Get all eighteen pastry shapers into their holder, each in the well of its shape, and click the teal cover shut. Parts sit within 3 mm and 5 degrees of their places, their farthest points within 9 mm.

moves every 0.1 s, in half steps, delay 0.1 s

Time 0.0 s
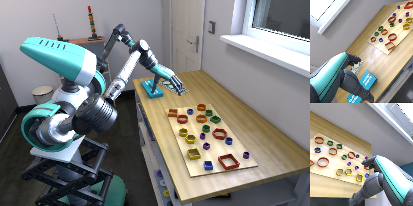C529 R507602459500600500600500491096t515488623i521606624m504606625r487607622l472604602e451582386 L471602561501600500400501508096t515512623i521394624m504394625r487393622l472396602e398615594

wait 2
Li501500500r500511501l500502501
Li502500500m501500500r500542494l502524507
Li502500500m502500500r502563467l506554496
Lm502500500r503551448l507561468
Lr502523457l505538455
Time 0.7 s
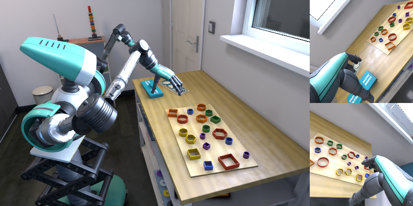C529 R507602459500600500600500491096t515488623i521606624m504606625r487607622l472604602e451582386 L471602561501600500400501508096t515512623i523395624m505394625r488437613l474423609e398615594

Ll501510465
Ll500499484
Lr500500498
Lr500499496l501500497 B502498502
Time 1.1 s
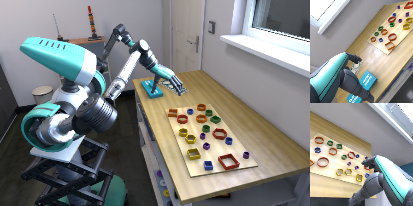C529 R507602459500600500600500491096t515488623i521606624m504606625r487607622l472604602e451582386 L471602561501600500400501508096t515512623i523394624m506394625r490460571l478461563e398615594

B507493507
Lr500500498 B513487514
Lr500500499 B520480521
R504502494 B527474526
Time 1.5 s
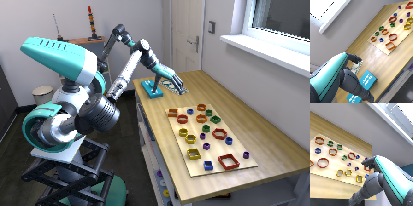C529 R509602460500600500600500493096t515488623i521606624m504606625r487607622l472604602e455582385 L471602561501600500400501506096t515512623i523394624m506394625r490460567l479461560e398615592

B532469532
B536465536
B539463539
B541462541
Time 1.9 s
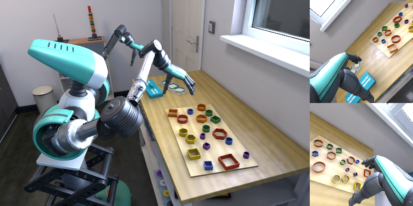C529 R522602458500600500600500502096t515488623i521606624m504606625r487607622l472604602e474582379 L475602556501600500400501497096t515512623i523394624m506394625r490460567l479461560e398616580

B541461541
B541462540
B539464538
B535467535
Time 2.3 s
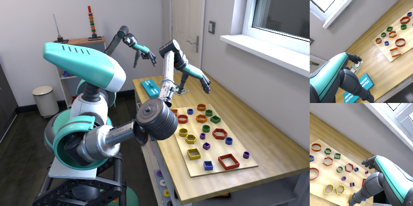C529 R539602458500600500599500514096t515488623i521606624m504606625r487607622l472604602e501582375 L480602550501600500401501485096t515512623i523394624m506394625r490460567l479461560e401616565

L498500502 B530471531
B524476525
B518482519
B511488512
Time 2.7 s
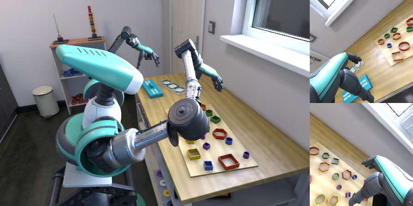C529 R552603460500600500597500523096t515488623i521606624m504606625r487607622l472604602e521582374 L485602546500600500403501476096t515512623i523394624m506394625r490460567l479461560e404616554

hold
hold
hold
hold
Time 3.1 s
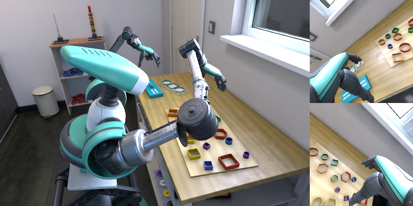C529 R554602461500600500597500525096t515488623i521606624m504606625r487607622l472604602e525582373 L485602545500600500403501474096t515512623i523394624m506394625r490460567l479461560e405615552

hold
hold
hold
hold
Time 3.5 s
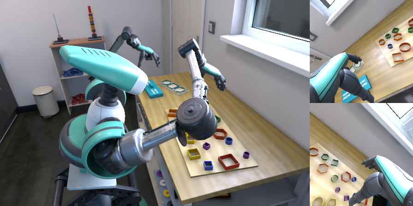C529 R554603461500600500597500525096t515488623i521606624m504606625r487607622l472604602e525582373 L485602545501600500403501474096t515512623i523394624m506394625r490460567l479461560e405616552

hold
L500500500
L500502500
L500504502498498500500
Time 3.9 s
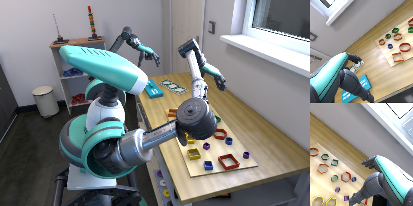C529 R554602461500600500597500525096t515488623i521606624m504606625r487607622l472604602e525582373 L485602545501600500403501474096t515512623i523394624m506394625r490460567l479461560e405616552

L500504502496496500500
L500506504494494500500e502508502
L500510504494494498500
L502512504494494498500
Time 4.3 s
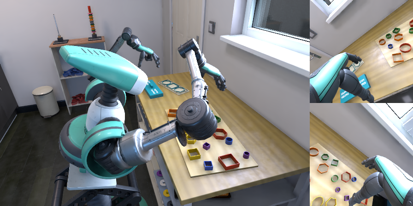C529 R554602461500600500597500525096t515488623i521606624m504606625r487607622l472604602e525582373 L485603546501600497404500471096t515512623i523394624m506394625r490460567l479461560e405616551

L502514504492492499500e498514500
Re502504500 L502516504490490499500e502520500
L504520504490490497500e500522498
L508518505488492497500e500522496
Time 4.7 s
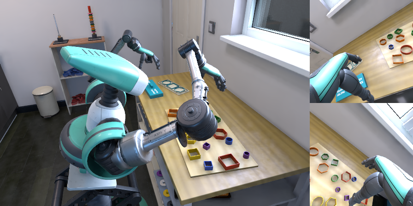C529 R554602461500600500597500525096t515488623i521606624m504606625r487607622l472604602e526583374 L486606546502600491406499466096t515512623i523394624m506394625r490460567l479461560e404620551

L506526502486492499500e502526498
L510524501486490497500e506528498
L514528497484490497500e506532498
L516528495482492497500e508532499
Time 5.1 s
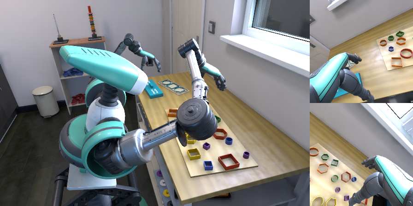C529 R554602461500600500597500525096t515488623i521606624m504606625r487607622l472604602e526582374 L488612547505598482409497459096t515512623i523394624m506394625r490460567l479461560e404625551

L521530491482492497500e510532499
L525530488482492497500e516534499
L527528482480494497500e522536499
L532528474480496497500e526538500
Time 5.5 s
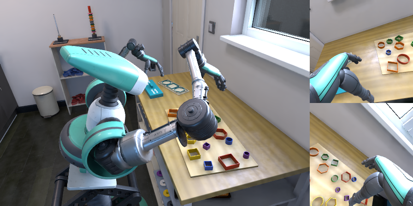C529 R554602461500600500597500525096t515488623i521606624m504606625r487607622l472604602e526582374 L493618544508595469411493455096t515512623i523394624m506394625r490460567l479461560e407632551

L538528468480498497500e532538500
L543524461480500497500e538538499
L545520455480502497500e542534499
L548516445482504497500e546530499
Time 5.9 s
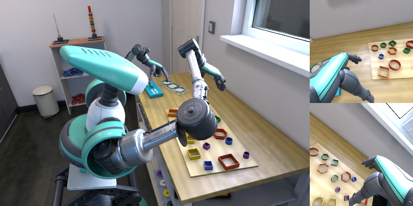C529 R554602461500600500597500525096t515488623i521606624m504606625r487607622l472604602e526582374 L501623537511589456411488455096t515512623i523394624m506394625r490460567l479461560e414639550

L548516439484506497500e554530500
L551508431484508497500e562526498
L551504423486510499500e564516500
L548498415488512499500e566510498
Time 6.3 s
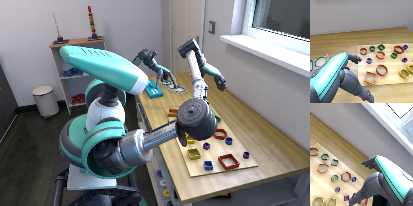C529 R554602461500600500597500525096t515488623i521606624m504606625r487607622l472604602e526582374 L511626523510583445409485461096t515512623i523394624m506394625r490460567l479461560e425645550

L544498409490512497500e568508497
L540494404494514498500e571502495
L535492402496514500500e573492495
L529490400500514500500e573482495
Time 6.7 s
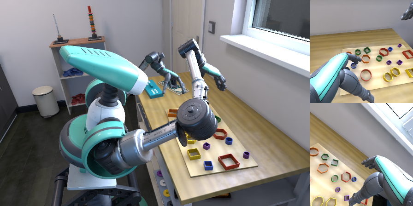C529 R554602461500600500597500525096t515488623i521606624m504606625r487607622l472604602e526582374 L520625504504580440406483471096t515512623i523394624m506394625r490460567l479461560e439646550

L523492399502514500500e571476495
L517494401506514500500e567470492
L508498404510514501500e563462492
L502500410512512501500e559456492
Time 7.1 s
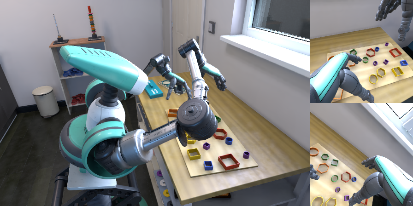C529 R554602461500600500597500525096t515488623i521606624m504606625r487607622l472604602e526582374 L525624483498582443404483480096t515512623i523394624m506394625r490460567l479461560e455640549

L500506416514510501500e555452490
L497510424516508499500e549448489
L495514431516508499500e543444487
L492520441518506499500e537444488
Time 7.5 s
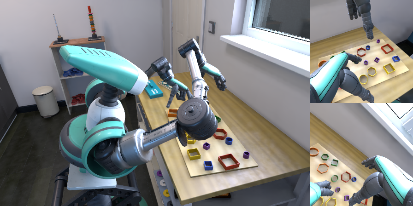C529 R554602461500600500597500525096t515488623i521606624m504606625r487607622l472604602e526582374 L525626466493588452402485485096t515512623i523394624m506394625r490460567l479461560e467630546

L491522451520504499500e533440486
L491524459520502499500e527440486
L494526470520500497500e521440485
L493528480522500497500e517440487
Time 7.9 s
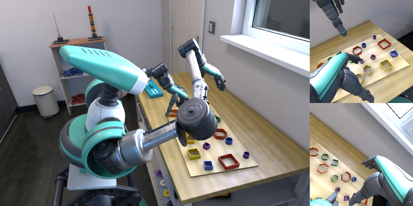C529 R554602461500600500597500525096t515488623i521606624m504606625r487607622l472604602e526582374 L523631456493594465402487486096t515512623i523394624m506394625r490460567l479461560e474618543

L495528488522498497500e513444489
L498524494520496497500e511446485
L500522500518496497500e505448486
L500522504518494497500e505456488
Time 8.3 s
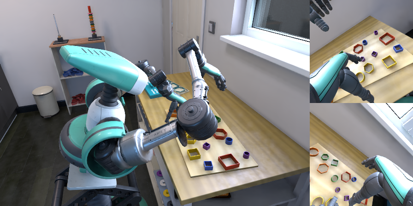C529 R554602461500600500597500525096t515488623i521606624m504606625r487607622l472604602e526582374 L523637454495598480402491482096t515512623i523394624m506394625r490460567l479461560e477606540

L499520508516494497500e501458490
L501518512516494497500e499460490
L501516514514494497500e499464490
L503510512512496497500e497466488
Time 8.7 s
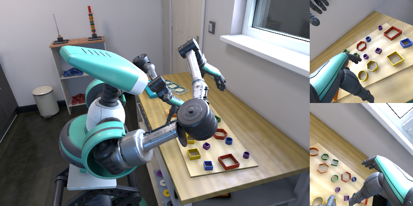C529 R554602461500600500597500525096t515488623i521606624m504606625r487607622l472604602e526582374 L523641457498600492403496477096t515512623i523394624m506394625r490460567l479461560e477597538

L501510512510496497500e496476494
L503506512508496497500e496480494
L501504508506496498500e498486498
L500504506e498490494
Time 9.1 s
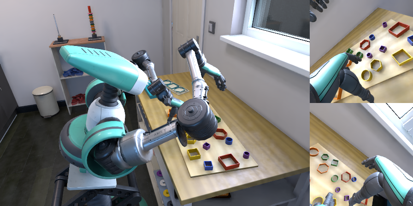C529 R554602461500600500597500525096t515488623i521606624m504606625r487607622l472604602e526582374 L524643460500600498403500474096t515512623i523394624m506394625r490460567l479461560e476591536

hold
L500500502502500500500
L500498500
hold
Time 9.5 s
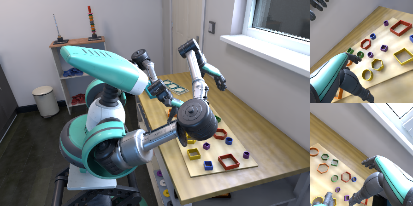C529 R554602461500600500597500525096t515488623i521606624m504606625r487607622l472604602e526582374 L524643460500600500404500473096t515512623i523394624m506394625r490460567l479461560e476590536

hold
R505502490 L509504493500496500500t500497501i500506501m500503500
R509506479 L519510485500492500500t500491501i500512501m500509500
R517510461 L532516476500486500500t500488501i501514501m500512500
